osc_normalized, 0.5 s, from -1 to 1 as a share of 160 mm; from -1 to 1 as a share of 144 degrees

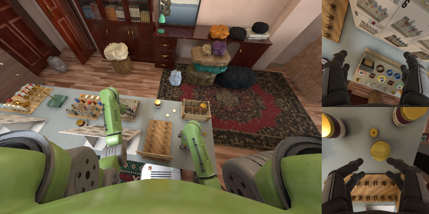R 292 -155 100, 0 0 -100, -99 10 0, 54, tips 19 -35 146, 18 35 147, -18 34 146, -18 -35 147. L 451 283 167, 0 0 -100, -32 95 0, 126, tips 18 74 147, 18 -74 147, -18 -74 147, -18 74 147. Base. Camera 100 2 876, 52 1 -85, 2 -100 0

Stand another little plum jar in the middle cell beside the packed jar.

[-0.078, -0.145, 0.026, 0.000, 0.000, 0.000, 0.14, 0.000, 0.000, 0.000, 0.000, 0.000, 0.000, 0.000, 0.000, 0.000, 0.000, 0.000, 0.000, 0.000, 0.000, 0.000, 0.000, 0.000, 0.000, -1.00, 0.000, 0.000, 0.000, 0.000, 0.000, 0.000, 0.000, 0.000, 0.000, 0.000, 0.000, 0.000, 0.000, 0.000, 0.000]
